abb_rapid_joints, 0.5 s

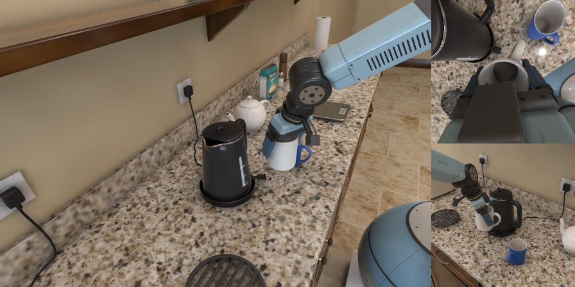R joints 91 4 15 117 -22 44 58, 236 -538 1090, -17 -32 -93, -87 50 -1, 81. Camera 836 -325 1514, -68 -49 -54, -53 84 -9
MoveAbsJ [90.9,4.5,15.4,117.2,-22.1,44.5,58.4], vmax, fine, tool0;
g_MoveTo 81.4;

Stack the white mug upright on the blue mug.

MoveAbsJ [99.0,4.0,7.8,115.7,-12.3,40.9,30.9], vmax, fine, tool0;
g_MoveTo 71.4;
